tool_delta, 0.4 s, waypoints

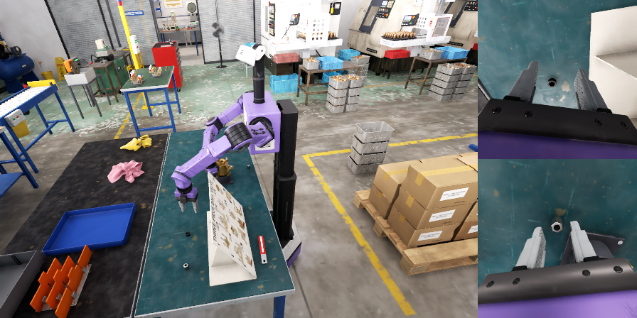R -209 928 1157, 0 100 0, -49 0 87, 40. L -294 881 900, 1 100 0, 98 -1 -19, 57. Base. Camera 982, -3 55 83, 100 6 0

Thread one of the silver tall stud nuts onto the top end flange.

R500499523500500501500 L500501500 B500500500
